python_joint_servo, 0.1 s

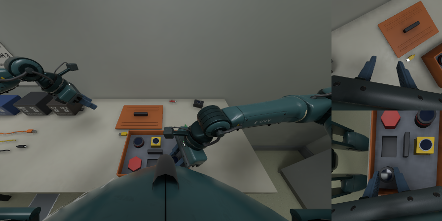R joints 84 40 -98 137 -98 62 -8, 256 -33 93, -11 39 -91, 97 25 -1, 33. L joints 86 77 -83 106 -83 68 -16, 475 332 165, 30 -31 -90, -70 -72 1, 49. Torso joints 366. Base. Head 0 46. Camera 110 0 495, 70 0 -72, 0 -100 0
right.servo_j([1.458, 0.699, -1.703, 2.384, -1.711, 1.081, -0.147])
right.gripper.move(0.033)
left.servo_j([1.501, 1.339, -1.453, 1.854, -1.445, 1.193, -0.275])
left.gripper.move(0.049)
torso.move(0.366)
base.move(0.000, 0.000, 0.000)
head.move(-0.001, 0.801)

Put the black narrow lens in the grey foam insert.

right.servo_j([1.450, 0.698, -1.711, 2.387, -1.736, 1.078, -0.140])
right.gripper.move(0.022)
head.move(0.001, 0.798)
